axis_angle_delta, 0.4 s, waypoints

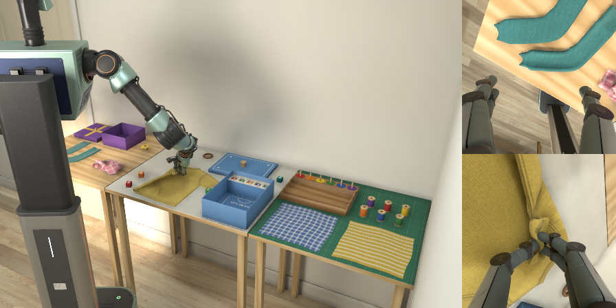R 386 -431 825, 44 24 -87, 76 41 50, 0, tips 0 -7 146, 12 6 147, -12 6 147. L 544 237 946, 0 0 -100, 0 -100 0, 126, tips 0 75 145, 12 -74 147, -12 -74 147. Base. Camera -1449 -622 1819, 90 -3 -44, -3 -100 0

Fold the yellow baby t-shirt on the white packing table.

right position: -0.4 -0.2 0.0; rotation: 0.04 -0.75 -0.66 0.3; thumb: 0.0 1.9 -1.2; index: 0.0 -1.5 -0.8; middle: 0.0 -1.4 -0.7
left position: 0.0 0.0 0.0; rotation: -0.73 -0.68 0.01 0.1
base: 0.0 0.0 0.0
